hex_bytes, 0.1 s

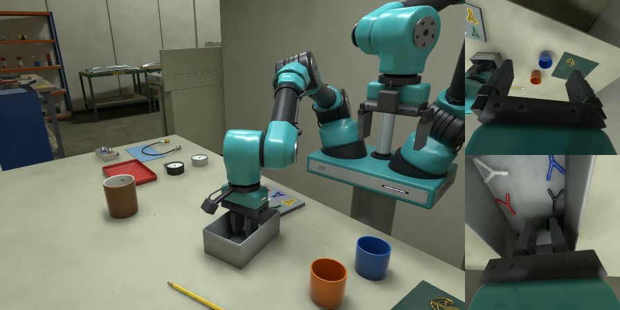R 16 409 626, 0 100 -1, -81 0 59, 27. L 302 190 590, 0 100 0, 69 0 -72, 94. Camera 435, -1 35 94, 100 3 0

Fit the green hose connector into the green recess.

8007FB823800800800B76800800800800800800000
